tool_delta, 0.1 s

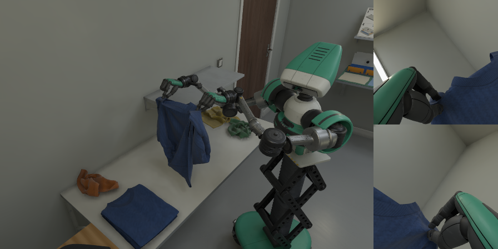R -138 610 1263, -61 59 -54, -44 -81 -39, 0, tips 14 31 124, 18 43 123, 6 45 63, -10 43 56, -22 42 51. L 44 608 1110, -71 57 -41, 50 82 28, 0, tips 13 -34 124, 17 -50 125, 6 -45 63, -10 -43 56, -22 -42 51. Base. Camera 1170, -1 53 85, 100 2 0

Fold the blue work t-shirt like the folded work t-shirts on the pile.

R497465494500500500500t504522493i503483492m500500500r500499501l500500500 L506535494500500500501t504479493i504520491m500500500r500500500l501501501 B500500500
